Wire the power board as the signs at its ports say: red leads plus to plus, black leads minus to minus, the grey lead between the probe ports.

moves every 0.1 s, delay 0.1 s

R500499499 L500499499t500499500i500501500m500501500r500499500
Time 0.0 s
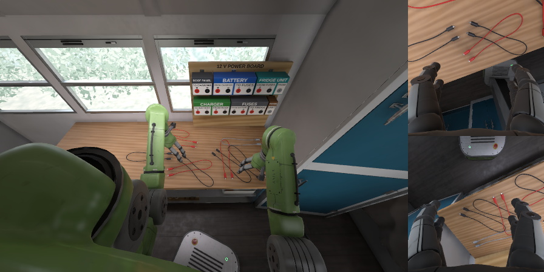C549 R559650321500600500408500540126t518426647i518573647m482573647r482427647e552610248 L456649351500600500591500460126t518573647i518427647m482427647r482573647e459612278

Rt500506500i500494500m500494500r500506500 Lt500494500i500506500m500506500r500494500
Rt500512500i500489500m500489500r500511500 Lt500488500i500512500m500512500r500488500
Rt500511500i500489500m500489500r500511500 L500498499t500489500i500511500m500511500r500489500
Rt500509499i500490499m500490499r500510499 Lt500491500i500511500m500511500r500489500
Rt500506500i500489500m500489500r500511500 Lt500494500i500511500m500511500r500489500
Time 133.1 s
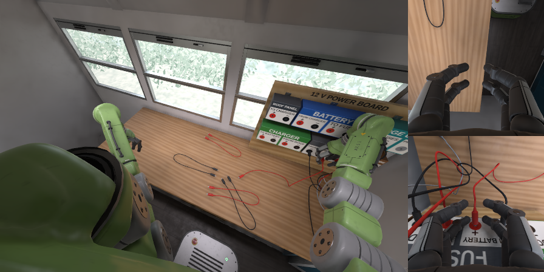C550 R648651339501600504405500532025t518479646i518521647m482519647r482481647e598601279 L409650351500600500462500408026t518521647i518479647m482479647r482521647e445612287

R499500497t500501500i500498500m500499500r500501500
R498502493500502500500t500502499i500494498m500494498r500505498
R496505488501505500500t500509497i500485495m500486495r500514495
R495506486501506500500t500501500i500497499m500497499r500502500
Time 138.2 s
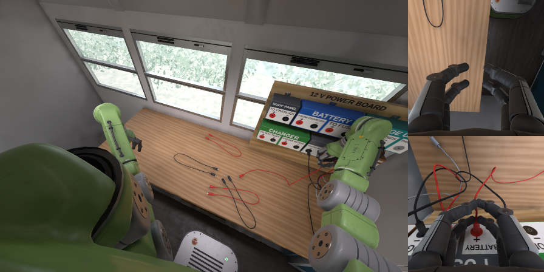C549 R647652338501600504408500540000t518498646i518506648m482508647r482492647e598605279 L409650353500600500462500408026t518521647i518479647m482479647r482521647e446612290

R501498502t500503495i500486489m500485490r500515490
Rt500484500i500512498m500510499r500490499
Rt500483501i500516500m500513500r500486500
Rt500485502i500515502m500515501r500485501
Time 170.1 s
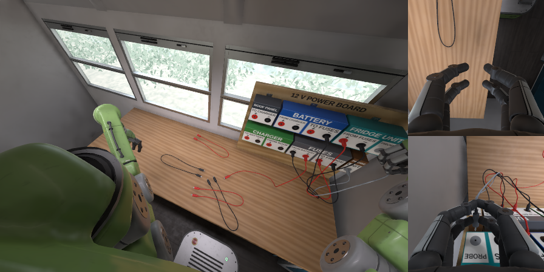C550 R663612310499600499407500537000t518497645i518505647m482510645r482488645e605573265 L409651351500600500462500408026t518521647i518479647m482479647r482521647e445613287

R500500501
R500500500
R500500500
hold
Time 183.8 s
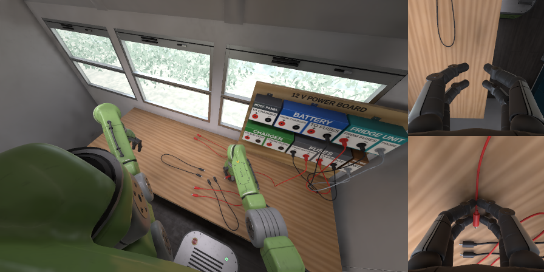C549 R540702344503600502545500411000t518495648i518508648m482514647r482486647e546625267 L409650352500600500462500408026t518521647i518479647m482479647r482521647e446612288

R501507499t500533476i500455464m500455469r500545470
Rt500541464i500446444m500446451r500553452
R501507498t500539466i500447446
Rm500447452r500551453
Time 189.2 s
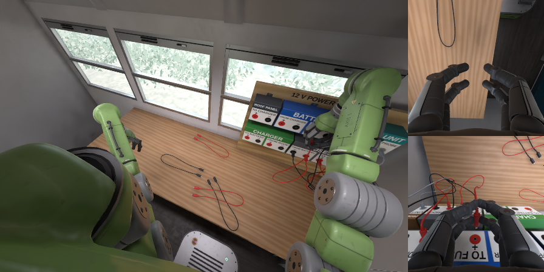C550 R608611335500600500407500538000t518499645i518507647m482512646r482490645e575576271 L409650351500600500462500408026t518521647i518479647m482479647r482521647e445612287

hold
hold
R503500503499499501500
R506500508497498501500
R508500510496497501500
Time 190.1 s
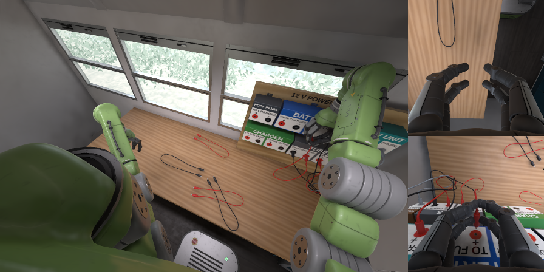C550 R612612340498600494406500534000t518499645i518507647m482512646r482490645e579572279 L409650351500600500462500408026t518521647i518479647m482479647r482521647e445612287

R502498504
R502499504
R503500504
R503500504502500499500
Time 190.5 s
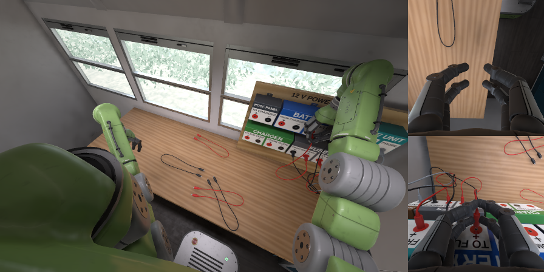C550 R613611343498600494406500534000t518499645i518507647m482512646r482490645e580572281 L409650351500600500462500408026t518521647i518479647m482479647r482521647e445612287

R503500504503500499500
R503501505505500498500
R504500506507500497500
R504500507507500497500e499511496
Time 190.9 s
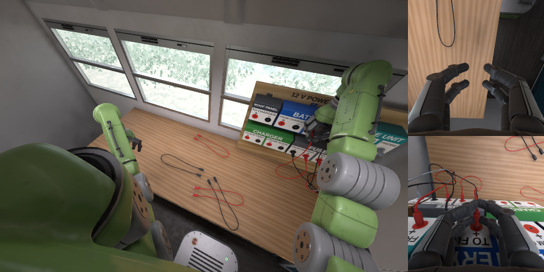C549 R614612346500600499406500534000t518499645i518507647m482512646r482490645e581577282 L409650352500600500462500408026t518521647i518479647m482479647r482521647e446612289

R504500506505500498500
R503500505504500498500m500448453
Rr500549454
R502502504500500500500
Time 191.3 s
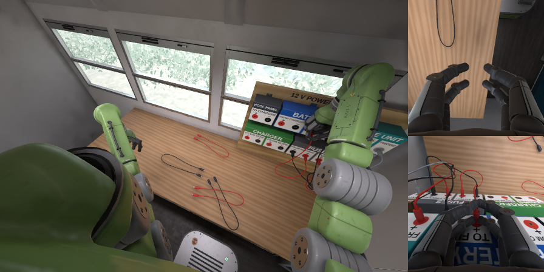C549 R615611347503600506406501535000t518499645i518507647m482509645r482492645e581579282 L410650352500600500462500408026t518521647i518479647m482479647r482521647e446612289

R502502502498499501500
R502502502497499501500
hold
hold
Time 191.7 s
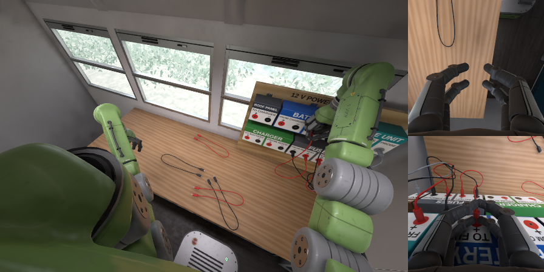C549 R614611347502600503406501534000t518499645i518507647m482509645r482492645e581577281 L409650352500600500462500408026t518521647i518479647m482479647r482521647e446612289

hold
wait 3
R501502500t500535470i500448449m500451456r500548457
R500501499t500521483i500461470m500464475r500535475
Rt500496497i500492493m500492495r500507495
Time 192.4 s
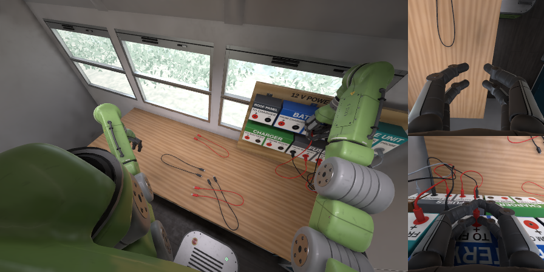C549 R614611346502600503406501534000t518499645i518507647m482509645r482491645e580577281 L409650352500600500462500408026t518521647i518479647m482479647r482521647e445612288

R500500498t500482501i500513499m500510501r500489501
R498495495501500499500t500483502i500515501m500513502r500486502
R496490490504500498500m500514502r500485502
R492488481511498495500i500507501m500507501r500493501
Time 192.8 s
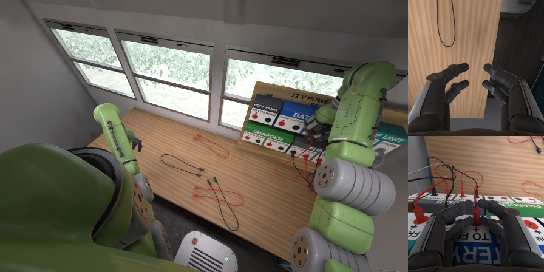C550 R613609344504600506406502534022t518480646i518518646m482520646r482479646e578577277 L409651351500600500462500408026t518521647i518479647m482479647r482521647e445612287

R490490473516497491500m500501500r500499500
R486492467517496490500
R480496461513493490500
R474503458509489491500r500501500
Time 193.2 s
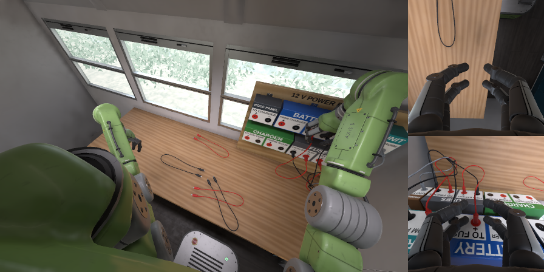C549 R609606335515595526405506530026t518479647i518521647m482522646r482478646e570593260 L409650351500600500462500408026t518521647i518479647m482479647r482521647e445612288

R465514464503486494500
R457523474498484496500
R451531487495482497500
R448536495494479498500
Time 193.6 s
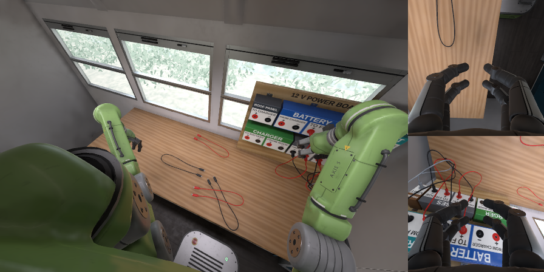C549 R594612322517593534402514511026t518479647i518521647m482521646r482479646e560607248 L409650352500600500462500408026t518521647i518479647m482479647r482521647e445612288

R446538499490477499500
R446537500487476499500
R446537500487475499500
R447537500487475499500
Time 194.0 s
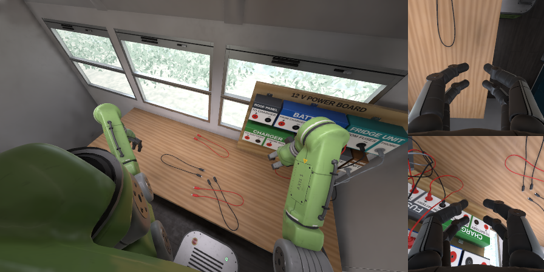C549 R571628322510596524404516477026t518479647i518521647m482521646r482479646e553611244 L409650352500600500462500408026t518521647i518479647m482479647r482521647e445612288

R447537500487474499500
R447536501488474499500
R447536501489474499500
R447536500489474499500
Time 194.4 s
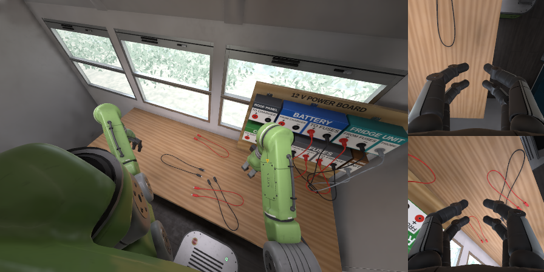C549 R549643322507599509420511441026t518479647i518521647m482521646r482479646e548613247 L409650352500600500462500408026t518521647i518479647m482479647r482521647e445612288

R447536500491475499500e485504511
R446536500494476499500
R446536500496477500500
R447537500498478500500
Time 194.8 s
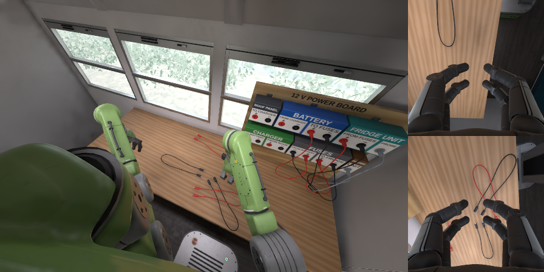C549 R523661322508600498450503413026t518479647i518521647m482521646r482479646e541616252 L409651352500600500462500408026t518521647i518479647m482479647r482521647e446612288

R449538501499481501500
R451539501499483501500
R457538500499486501500
R465535500500489501500
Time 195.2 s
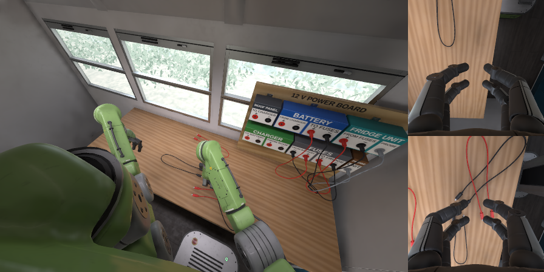C549 R503677323510599497474500404026t518479647i518521647m482521646r482479646e533622256 L409651352500600500462500408026t518521647i518479647m482479647r482521647e446612288

R474530500501494501500
R481525500
R488518500
R493510500501500501500
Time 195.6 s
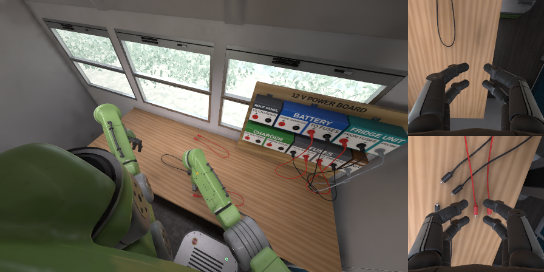C549 R494688323510600498479500402026t518479647i518521647m482521646r482479646e529625258 L410651352500600500462500408026t518521647i518479647m482479647r482521647e446612287

R497505500
hold
R500500499500500501500
hold
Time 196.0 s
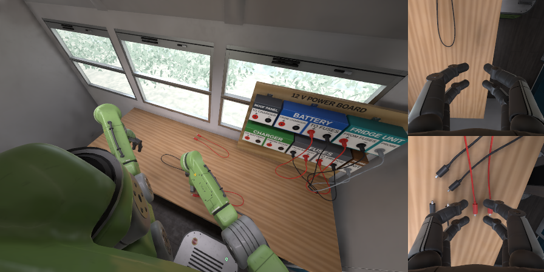C549 R493690323509600498479500402026t518479647i518521647m482521646r482479646e528625258 L410651352500600500462500408026t518521647i518479647m482479647r482521647e446612287

hold
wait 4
R501499500
hold
hold
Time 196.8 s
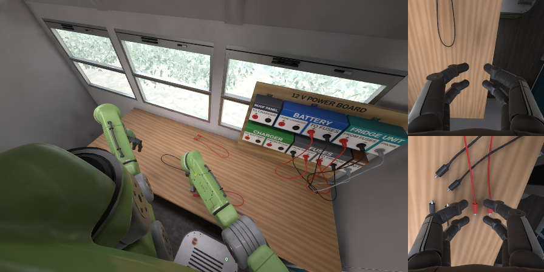C549 R493690323509600498479500402026t518479647i518521647m482521646r482479646e528625259 L410651352500600500462500408026t518521647i518479647m482479647r482521647e446612288

R501501498
R502507499
R503513499
R504515499
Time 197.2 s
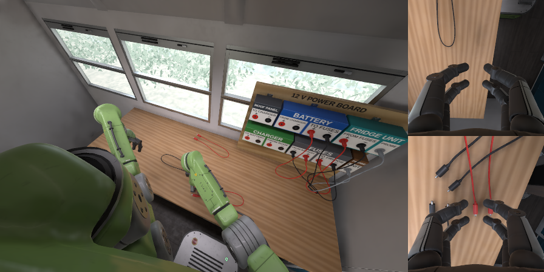C549 R494692323509600498479500402026t518479647i518521647m482521646r482479646e529626259 L410651352500600500462500408026t518521647i518479647m482479647r482521647e446612288

R504516499
R502516500
R501516499
R501512499
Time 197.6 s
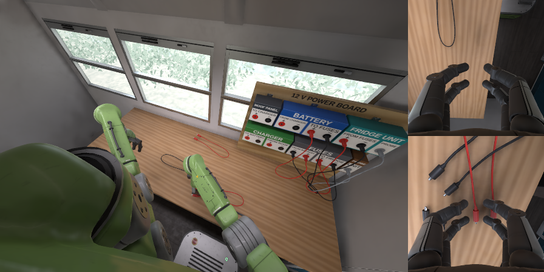C549 R495699323509600498479500402026t518479647i518521647m482521646r482479646e529628259 L410651352500600500462500408026t518521647i518479647m482479647r482521647e446612288

R501508499t500503500i500497500m500498500r500502500
R500504499t500505500i500495500m500495500r500504500
R500502499t500505500r500504500
Rt500505500i500495500m500495500r500504500
